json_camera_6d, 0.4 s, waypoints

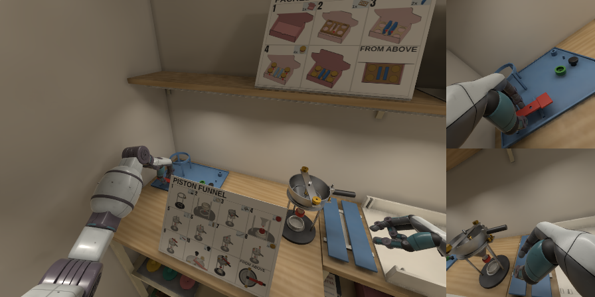R 492 271 554, -68 37 63, 46 -46 76, 10, tips 21 37 153, 23 80 154, 8 54 93. L -304 165 949, 0 85 53, -39 49 -78, 18, tips 21 -39 153, 29 -77 154, 6 -77 154. Base. Camera 696, 0 -85 -52
{"right": {"position": [0.492, 0.271, 0.554], "rotation": [-0.575, -0.805, -0.145, 0.455, -0.462, 0.761], "gripper": 0.010, "thumb": [0.021, 0.037, 0.153], "index": [0.023, 0.080, 0.154], "middle": [0.008, 0.054, 0.093]}, "left": {"position": [-0.304, 0.165, 0.949], "rotation": [0.920, 0.207, -0.334, -0.393, 0.492, -0.777], "gripper": 0.018, "thumb": [0.021, -0.039, 0.153], "index": [0.029, -0.077, 0.154], "middle": [0.006, -0.077, 0.154]}, "base": [0.000, 0.000, 0.000]}

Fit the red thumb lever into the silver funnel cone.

{"right": {"position": [0.492, 0.272, 0.554], "rotation": [-0.575, -0.805, -0.145, 0.455, -0.462, 0.761], "gripper": 0.010, "thumb": [0.021, 0.036, 0.153], "index": [0.023, 0.080, 0.154], "middle": [0.008, 0.054, 0.093]}, "left": {"position": [-0.193, 0.101, 0.858], "rotation": [0.932, 0.190, -0.310, -0.364, 0.493, -0.790], "gripper": 0.003, "thumb": [0.022, -0.048, 0.151], "index": [0.029, -0.071, 0.153], "middle": [0.006, -0.075, 0.154]}, "base": [0.000, 0.000, 0.000]}
